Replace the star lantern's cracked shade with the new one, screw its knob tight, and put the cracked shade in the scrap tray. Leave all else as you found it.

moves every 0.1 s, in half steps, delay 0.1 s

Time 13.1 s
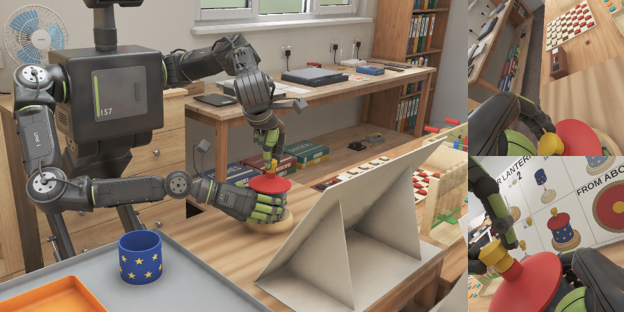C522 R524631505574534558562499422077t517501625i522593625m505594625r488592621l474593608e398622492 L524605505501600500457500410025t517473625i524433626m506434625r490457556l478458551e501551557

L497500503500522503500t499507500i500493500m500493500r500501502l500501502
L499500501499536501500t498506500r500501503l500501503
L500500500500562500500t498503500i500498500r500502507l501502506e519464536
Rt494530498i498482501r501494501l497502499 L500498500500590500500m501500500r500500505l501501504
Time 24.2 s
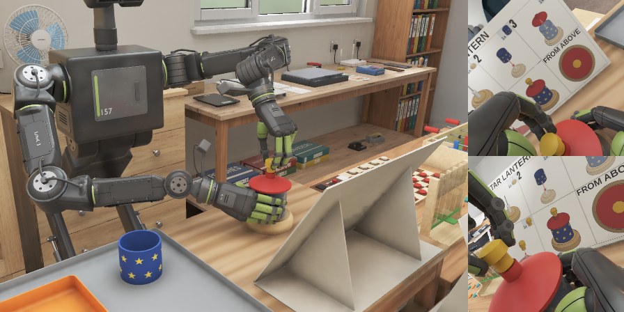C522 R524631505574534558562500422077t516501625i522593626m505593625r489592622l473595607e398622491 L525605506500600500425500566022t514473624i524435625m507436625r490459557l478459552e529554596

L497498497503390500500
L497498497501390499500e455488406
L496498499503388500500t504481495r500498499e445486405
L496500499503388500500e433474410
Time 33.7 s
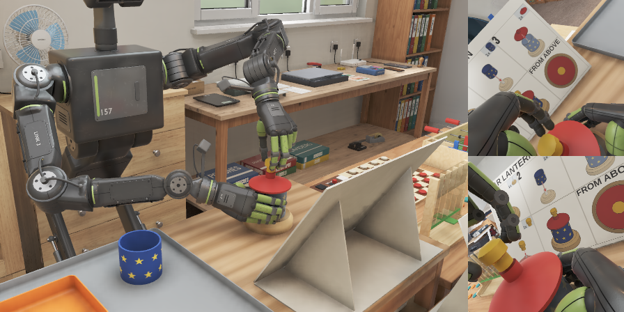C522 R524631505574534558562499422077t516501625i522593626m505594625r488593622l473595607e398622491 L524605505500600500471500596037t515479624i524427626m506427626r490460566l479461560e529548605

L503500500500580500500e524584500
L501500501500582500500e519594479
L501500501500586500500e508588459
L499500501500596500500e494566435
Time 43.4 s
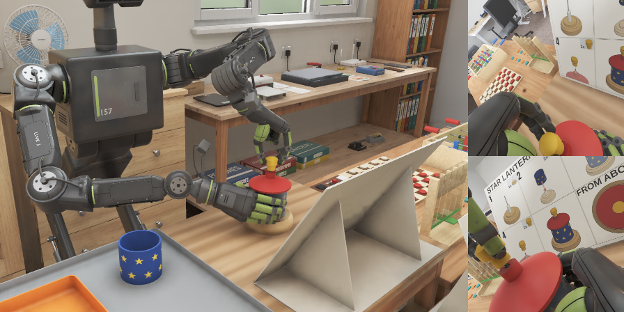C522 R524631505574534558562499422077t516501625i522593625m505594625r488593622l474593608e398622491 L524604505500600500404500471023t515472624i524434625m506435625r490458556l478458551e516549573

L499492501500504500500
L499484501500510500500
L503474503500518500500
L509464505500524500500t501482495r500499499
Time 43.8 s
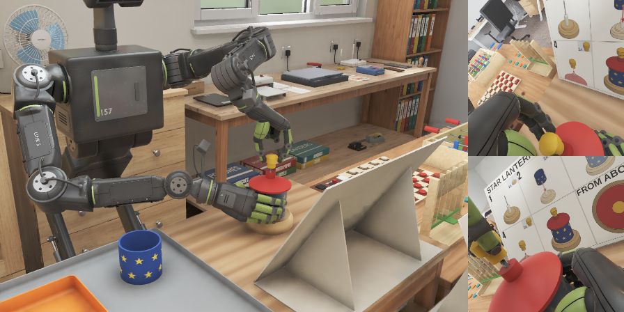C522 R524631505574534558562500422077t516501625i522593625m505594625r488592622l474593608e398622491 L525601505500600500402500479023t515472624i524434625m506435625r490458556l478458551e517547575

L521468513500530500500
L537480522500536500500
Rt496530498l497501500 L547494526499538501500
R496510502 L549498526499538501500e530504565
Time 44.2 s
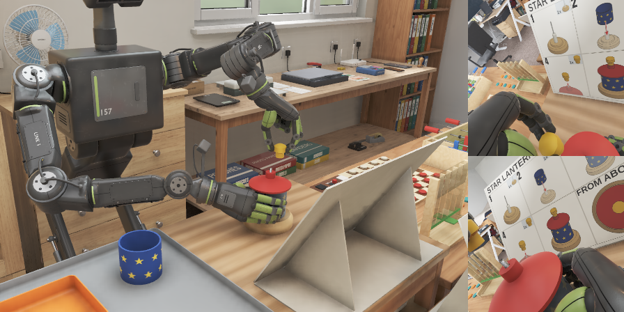C522 R524631505574534558562500422077t516501625i522593625m505594625r488592621l474594607e398622491 L532597509500600500400500504023t515472624i524434625m506435625r490457556l478458551e523546586

R496508502 L549498526500538500500e526506564
R497506500l497501499 L549498526499536499500e525512562
R497504500 L548502527499536499500e523518561
R496504502 L548508527500538500500e520520561
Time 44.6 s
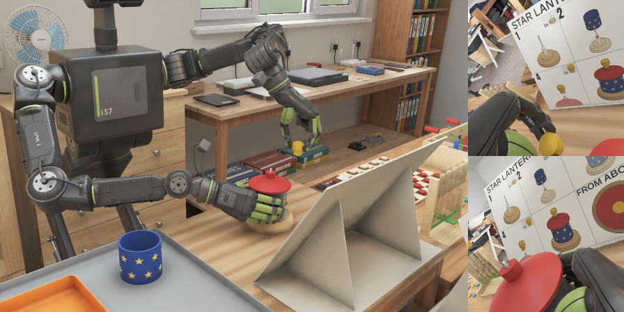C522 R524631505574534558562500422077t516501624i522593625m505594625r488592621l473593608e398622491 L544597515500600500405500532023t515472624i524434625m506435625r490457556l478458551e528548600

R496502502r501494501l497501500 L545518525500538500500
L539528522499536499500
L528538517499536499500
Rr501495500l498502499 L518546513500538500500
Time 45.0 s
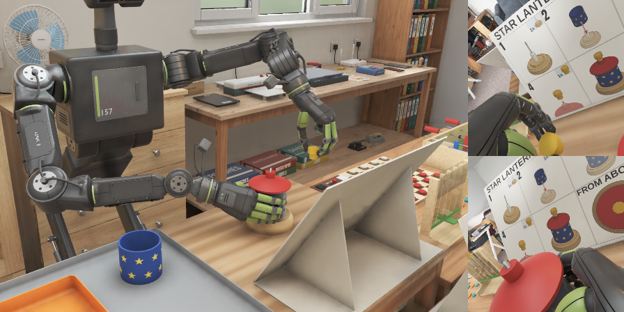C522 R524631505574534558562500422077t515501624i522593625m505594625r489593622l472594607e398622491 L553603519501600500418500558023t515472624i524434625m506435625r490457556l478458551e532555611

R497504500 L509550508500538500500
L504552504499536501500
L500554503497536500500
L499554501499536499500
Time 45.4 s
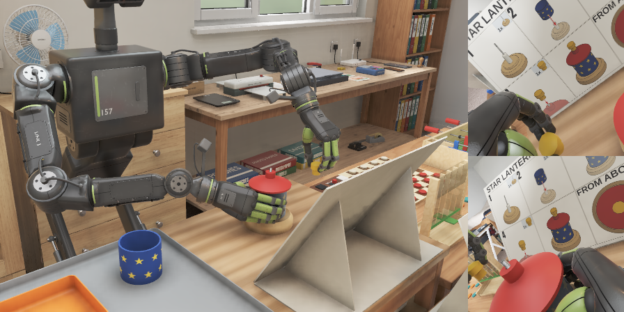C522 R524631505574534558562500422077t515501624i522593625m505594625r489593622l473594608e398622491 L554616520500600500438500579023t515472624i524434625m506435625r490457556l478458551e533562617

L497554500500538500500e503522506
Rt499530498l497502499 L497554500500538500500
L499554501499536499500
L499554501499536499500
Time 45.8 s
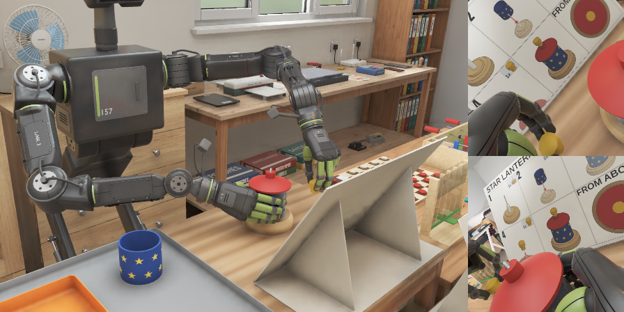C522 R524631505574534558562500422077t515501624i522593625m505594625r489593622l473593608e398622491 L554628520500600500463500593023t515472624i524434625m506435625r490457556l478458551e534568618

L499552501500530500500
L497548500500518500500
L497538500500508500500
L497524500
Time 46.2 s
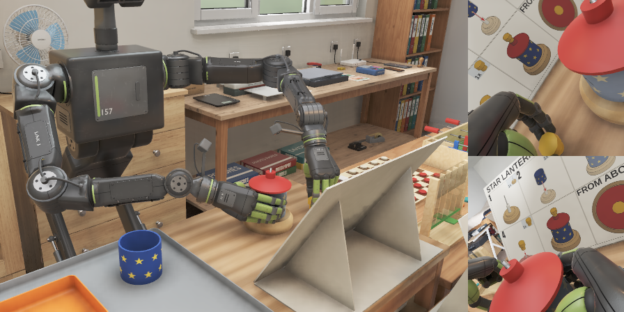C522 R524631505574534558562500422077t515501624i522593625m505594625r489593622l473593608e398622491 L555639520500600500478500597023t515472624i524434625m506435625r490457556l478458551e534574617

L497514500
hold
hold
L497498500500500500500
hold
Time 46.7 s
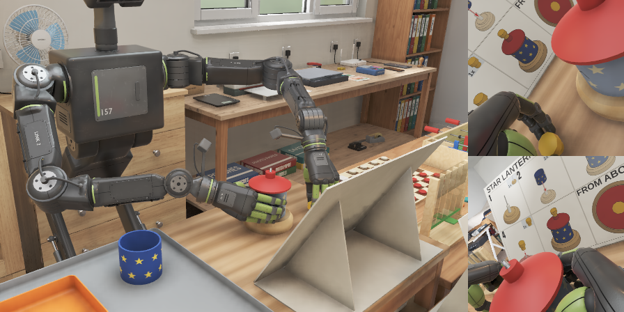C522 R524631505574534558562500422077t515501624i522593625m505594625r489593622l473593608e398622491 L555640520500600500478500597023t515472624i524434625m506435625r490457556l478458551e534574616

hold
hold
Rt500531498r500495501l496503499 Lt501489497i499506499m500504499
L497502500t500498500i500501500m500501500
Rl496504498 Lt500502500i500498500m500498500
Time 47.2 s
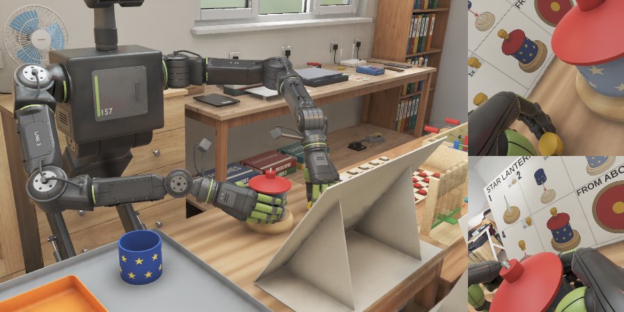C522 R524631505574534558562500422077t515501624i522593625m505594625r488593622l473594607e398622491 L555640520500600500478500597023t515472624i524434626m506434625r490457556l478458551e534574616

Rr500496500l497504498 L497502503t500504500i500496500m500496500
Lt500507500i500493500m500492500r500501501l500501501
L497500500t500507500i500493500r500501502l500502504
Lt501504500i500496500r500502506l500501503
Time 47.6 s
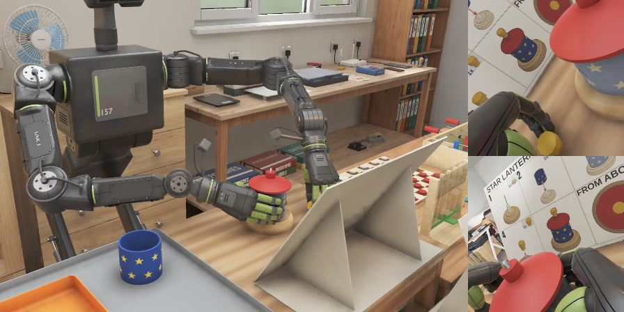C522 R524631505574534558562500422077t516501624i522593625m505594625r488593622l472596607e398622491 L555641520500600500478500597035t514478624i524428626m506428625r490458556l478459552e535575617

Li500499500r500501504l501501505
hold
L497494500r500502503l501501504
L497488500m501500500r500502503l500500502
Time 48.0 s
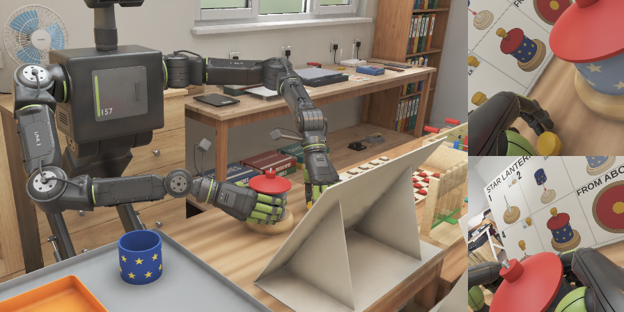C522 R524631505574534558562500422077t516501624i522593625m505594625r488593622l472596607e398622491 L554641520500600500478500597040t515481624i524426626m506426625r490459561l479461557e534575617

Rl498504498 L497474500r500501503l500500502
L497456500
L499432499500502500500r500499501
L500414500r500499501
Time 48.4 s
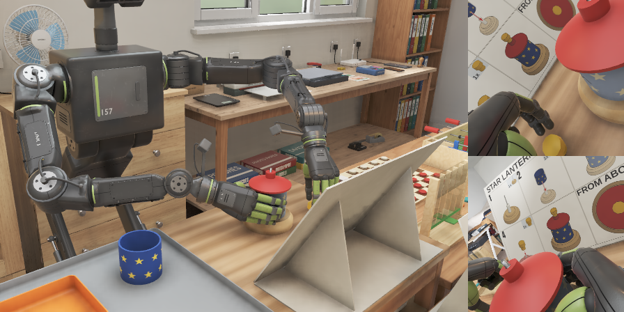C522 R524631505574534558562500422077t516501624i522593625m505594625r488593622l471598606e398622491 L554634520500600500478500598040t515481624i524426626m507426625r490461565l478461560e534572618

Rt499530498l500503498 L497404500500502500500r500499501e497462503
L491398498500504500500
Rm500492500l501497501 L481398491
L464410481500504500500
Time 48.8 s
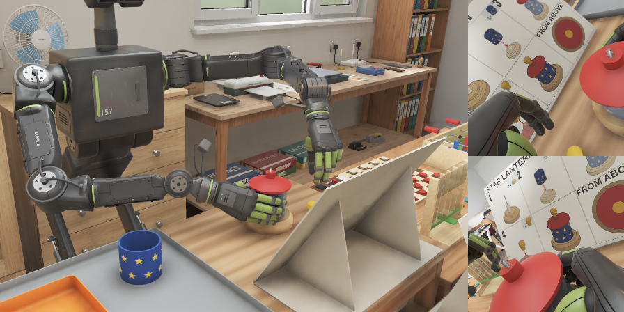C522 R524631505574534558562500422077t516501624i522593625m505594625r488593622l472597606e398622491 L554613520500600499480501598040t515481624i524426626m507426625r490460566l478461560e534564618

L439436469
L420462460500504500500
Rm500491500l498501500 L413482456e495478461
L417496458500502500500e494478459
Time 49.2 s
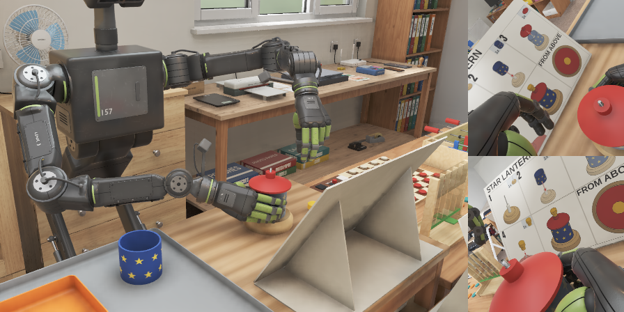C522 R524631505574534558562500422077t516501624i522593625m505594625r488593622l474592608e398622491 L540602513500600499483501598040t515481624i524426626m507426625r490460566l478461560e533559612

L426508463500504500500e495490463
Rl498502499 L442522472e497500470
L464534483e499506480
L481540494
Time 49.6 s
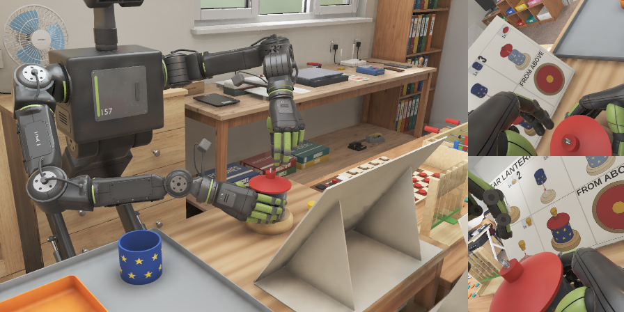C522 R524631505574534558562500422077t516501624i522593625m505594625r488593622l473593608e398622491 L526605506500600500484501599040t515481624i524426626m507426625r490460566l478461560e532558606

Ri499481500r500495500l497501500 L493534499
L497522500
hold
Rl498503499 L499500501
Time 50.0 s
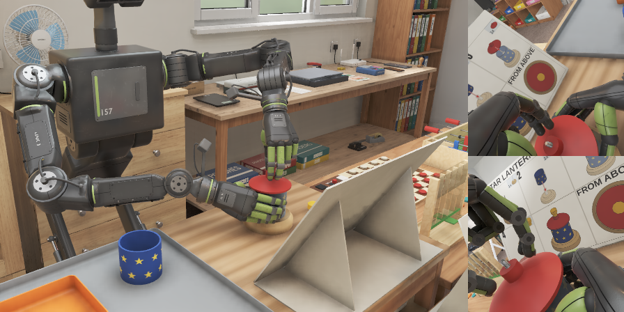C522 R524631505574534558562500422077t516501624i522593625m505594625r488593622l473593608e398622491 L525612505500600500484500599040t515481624i524426626m507426625r490460566l478461560e532560606

hold
hold
Rt499518500i499489501m500495500r500497500 Lt500490500i500510500m500509500
Rt500503500i500498500m500499500r500499500l500499501 Lt500488500i500513500m500512500
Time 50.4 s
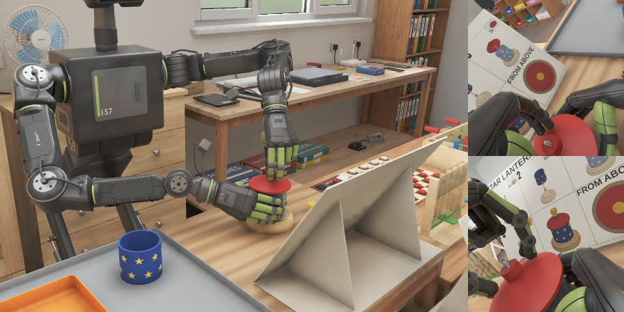C522 R524631505574534558562500422078t516501624i521593625m505594625r488593622l472596607e398622491 L525612505500600499484501599036t515479624i524428626m507428625r490460566l478461560e532560606

Rt500498500i500502500m500502500r500502500l500499500 Lt500488500i500512500m500512500
Rt500497500i500504500m500504500r500504500l500502499 Lt500496500m500505500
Rt499493500i500507500m500508500r500506500l499507497 Lt500500499i500502499m500500499
Rt499489499i500508500m500509500r500511500l498509496 Lt500494497i499504498m499502498r500500499l500500499
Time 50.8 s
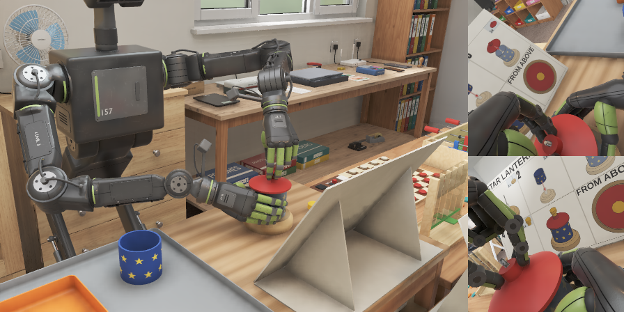C522 R524632505574534558562500421088t516496624i522598625m505598625r488597622l473598605e398622491 L525612505500600499484501599019t515472625i524438626m507438625r490460566l478461560e532560606

Rt499493499i499506499r500507500l498507496 Lt501488496i499506498m499505498r500500497l501500497
Rr500505500l500502499 L496496502t502486496i499507498
Lr500500497l501499497
Lt501489498r500500497
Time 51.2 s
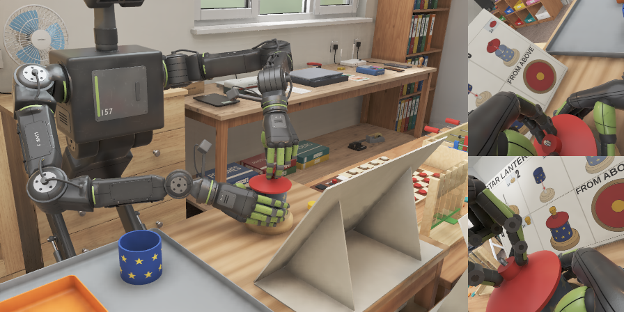C522 R524632505574534558562500421096t515489623i521604624m505605625r488605622l472603603e398622491 L525612506500600499484501599016t515469623i524438625m506439625r490460563l479460557e532560606

Lt501493498i498506498m500503499l500500498
Lr500500497l500500498
Lt502492498l500500498
Lr500499497l500499498
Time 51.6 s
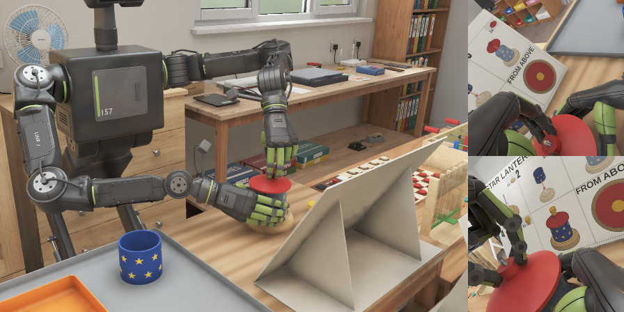C522 R524632505574534558562500421096t515489623i521604624m505605625r488605622l472603603e398622491 L525612506500600499484501599016t515470624i524438625m506439625r490460559l479460554e532560606

hold
Ll500499498
Lr499499499
hold
L497494500
L497488500r500499499
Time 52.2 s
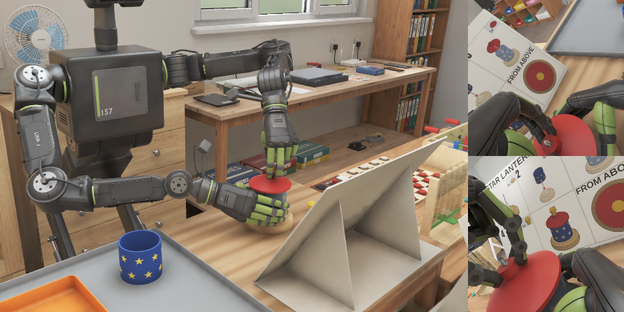C522 R524632505574534558562500421096t515489623i521604624m505605625r488605622l472603603e398622491 L525612506500600500484501599016t515470624i524438625m506439624r490459557l478459551e532560606

L497480500
L496470499
L496462499
L497454500t501490497i499507498r500499500
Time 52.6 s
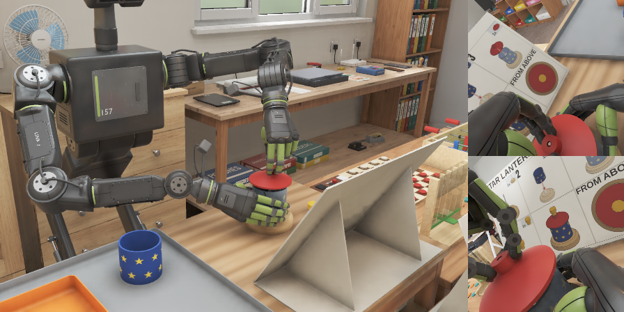C522 R524632505574534558562500421096t515489623i521604624m505605625r488605622l472603603e398622491 L524607505500600499484501599016t515470624i524438625m506439624r490458556l478459551e532558606

L500450503500502500500t501489497m500504498
L508446512t501487497i499508498
R497494500497500503500 L518454527500506500500m500505498
R499488501489500512500 L531474547500510500500e504500541
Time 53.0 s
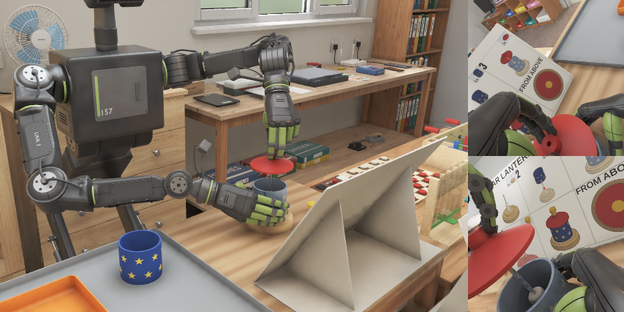C522 R524632505574535558562500421096t515489623i521604624m505605625r488605622l472603603e398621491 L526597507500600499486501599016t515469624i524438626m506439624r490457556l478459551e532555609

R497482503483500519500 L544494561500514500500e506512556
R499480504483500522500 L553502572500516500500e506524562
R500480503483500522500 L556504578500516500500e503526562
R500482503483498522500 L553504575500516500500e500524557
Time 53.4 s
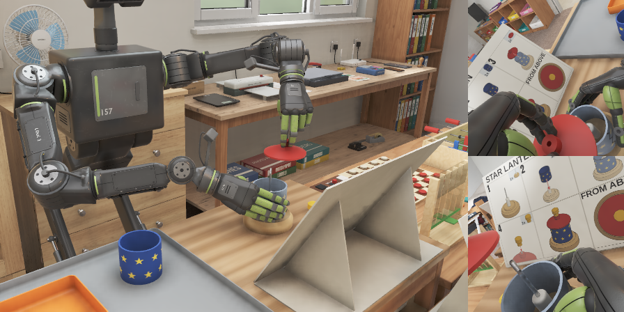C522 R524629505568551553562500421096t515489623i521604624m505605625r488605622l472603603e402614487 L537596521500600499497501600015t515469624i524438626m506439624r490457556l478459551e533559623

R497480503481498524500 L550502570501516499500e498520547
R499480501480500522500 L543500560503514500500e496514537
R499484501484500518500 L534500546501512501500
L523500534500508500500
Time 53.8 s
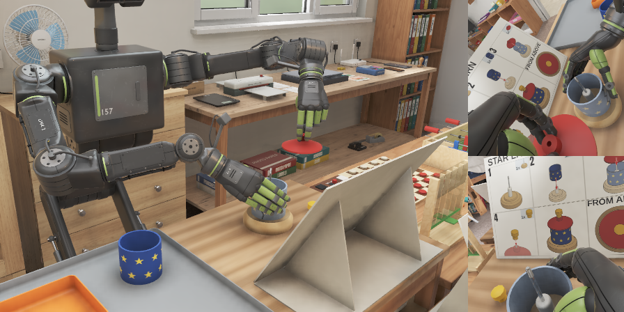C522 R524626505558568545562500421096t515489623i521604624m505605625r488605622l472603603e407604485 L548597535500600500508500600015t514469624i524438626m506439624r490457556l478459551e532563631

R497496500497500503500 L512498522
L505498510501502499500
hold
hold
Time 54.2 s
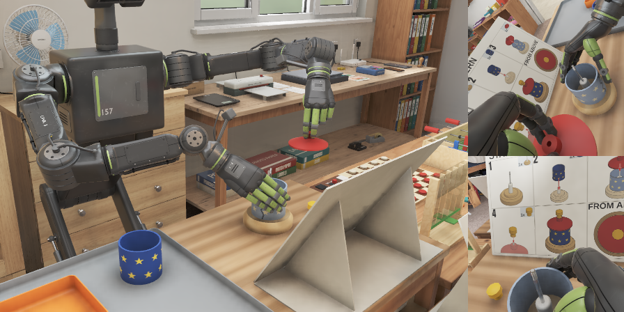C522 R524626505555571544562500421096t515489623i521604624m505605625r488605622l472603603e408603485 L551597539500600500511500599015t514469624i524438626m506439624r490457556l478459551e532564633

hold
hold
L494496500t503488496i498509497
hold
hold
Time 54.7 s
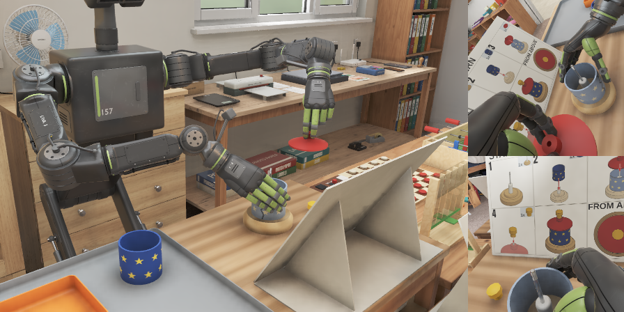C522 R524626505555571544562500421096t515489623i521604624m505605625r488605622l472603603e408603485 L551597539500600500511500599015t515469624i524438626m506440624r490457556l478459551e532564633

L496496502
hold
L497496500
Rt500513501i500487501m499491500r500491500l500493504
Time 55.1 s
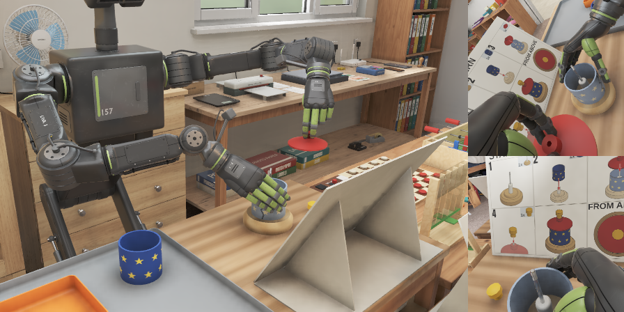C522 R524626505555571544562500421096t515489623i521604624m505605625r488605622l472603603e408603485 L551597539500600500511500599015t515469624i524438626m506440624r490457556l478459551e532564633

Rt500515501i500485501m499488500r500489500l500491505
Rt500513500i500488500m500488500r500489500l500491504
Rt501500500i500501500m500501500
Rt501505501i500498501m500502500
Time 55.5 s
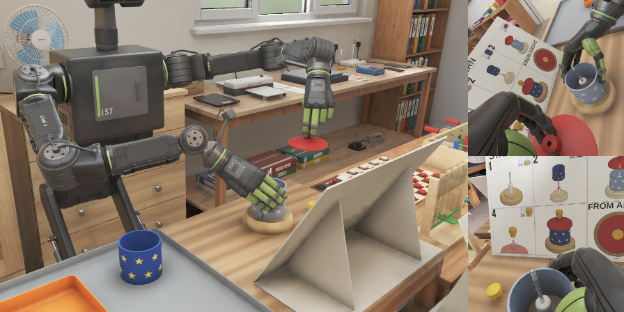C522 R524626505555571544562500421080t515499624i521594625m504595625r488593622l473591609e408603485 L551597539500600500511500599015t515469624i524438626m506440624r490457556l478459551e532564633

Rt500511502i500494501m500501500
R497492500t500514501i500492501m500498500
R497482500t500514501i500490501m500496500r500498500l499502499
R497466500r500497500
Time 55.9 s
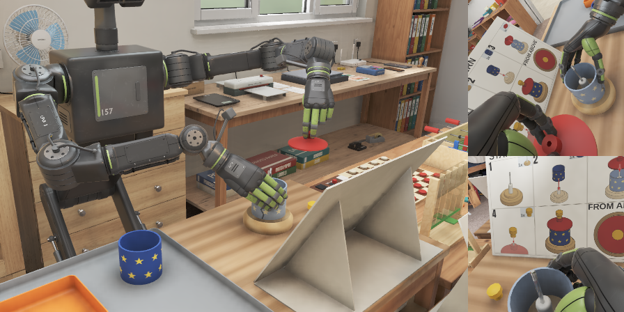C522 R524624505555571544562500421079t515502625i521595625m504595625r488592622l473589609e408603485 L551597539500600500511500599015t515469624i524438626m506440624r490457556l478459551e532564633

R497450500i500489501r500498500
R497434503
R496418502
R496404499
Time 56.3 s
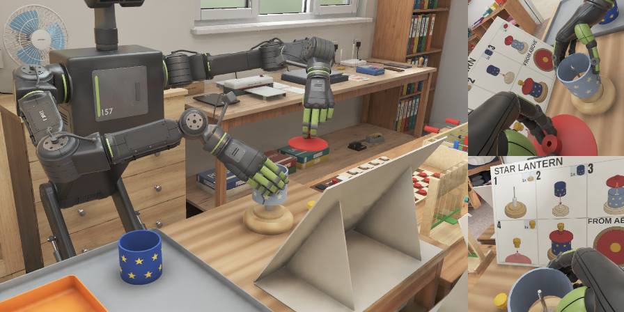C522 R524611505556571544562500421078t515501625i521594626m504595625r488592622l473588609e410595483 L551597539500600500511500599015t515469624i524438626m506440624r490457556l478459551e532564633

R491398495
R478406483500502500500 Lt501488497
R454436459500508500500
R433466437500514500500
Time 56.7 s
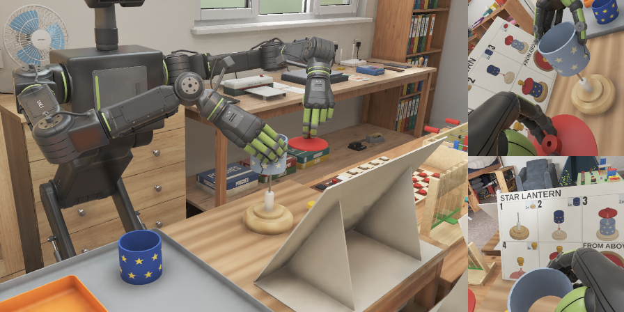C522 R520593500557571542559500420078t515501625i521594626m504595625r488592622l473588609e407585480 L551597539500600500511500599016t515470624i524438625m506440624r490457556l478459551e532564633

R424490426500518500500
R422500425500520500500
R423504428500518500500e429514477
R423504428500518500500
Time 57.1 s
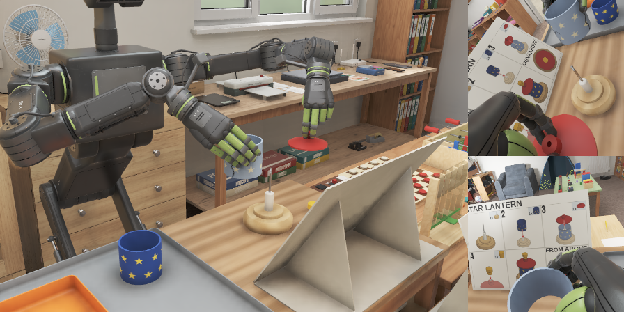C522 R503592484562571533547500412078t515501625i521594626m504595625r488592622l473588609e391586473 L551597539500600500511500599016t515470624i524438625m506440624r490457556l478459551e532564633

R425506427500518500500
R424504426500518500500
R424504426500518500500
R423504428500518500500
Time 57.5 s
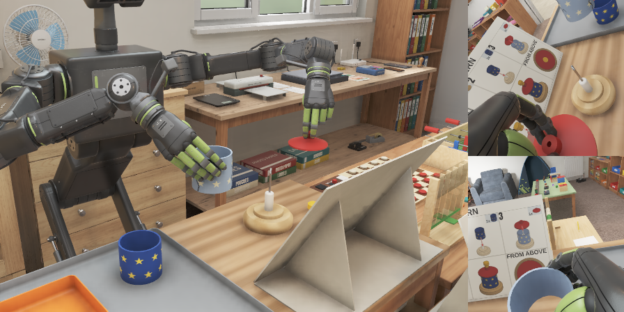C522 R487593467567571524534500406078t515501625i521594626m504595625r488592622l473588609e375588471 L551597539500600500511500599016t515470624i524438625m506440624r490457556l478459551e532564633

R423502428500518500500t502513500i499490500
R424504426500518500500
R425504427500518500500
R424504426500518500500
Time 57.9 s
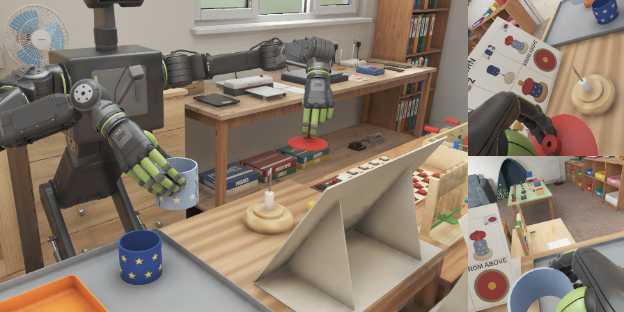C522 R470595451569570515521500402078t516501625i521594625m504595625r488591622l473589609e359588471 L551597539500600500511500599016t515470624i524438625m506440624r490457556l478459551e532564633

R422502425500520500500
R424502426500520500500
R425504427500518500500
R425504427500518500500
